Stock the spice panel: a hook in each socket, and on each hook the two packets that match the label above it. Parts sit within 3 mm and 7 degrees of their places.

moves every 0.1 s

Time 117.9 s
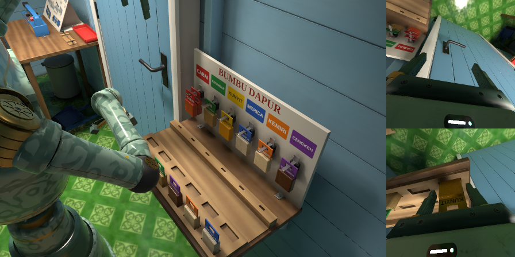C540 R447685447524595517444499583058e466644374 L452588505507597523431488572110e379549509

R500499500
hold
hold
R499500500500500500492
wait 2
R500490499
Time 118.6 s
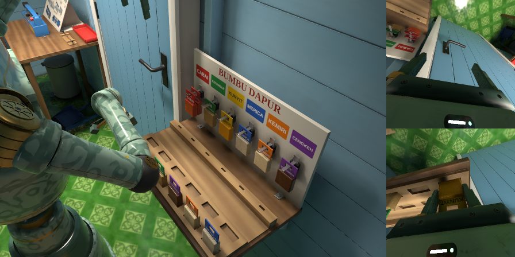C540 R447685447524595517444499583056e466644375 L452588505507597523431488572110e379549509

R501479501
R510470507
R519466511
R531470510
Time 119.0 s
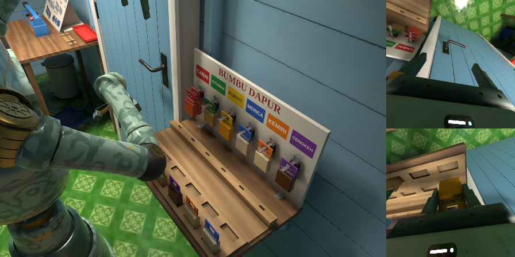C540 R453671451524595517444499583056e470637378 L452588505507597523431488572110e379549509

R541478506
R547487496
R549494487e510498475
R549497483e508500473
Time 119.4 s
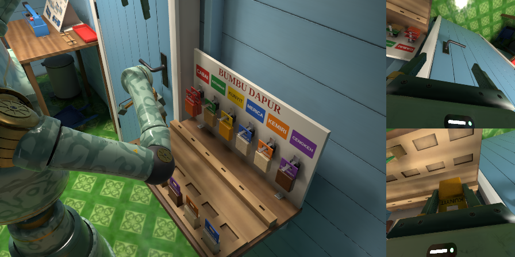C540 R474666448524595518444499583056e476632372 L452588505507597523431488572110e379549509

R548498483500499500500e507497475
R548497484e507496478
R549497483
R549497483500500499500
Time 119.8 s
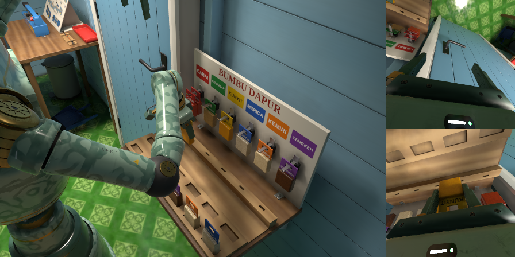C540 R496665440524595518443499582056e479631361 L452588505507597523431488572110e379549509

R548497486
R543498495
R536499503
R523500506
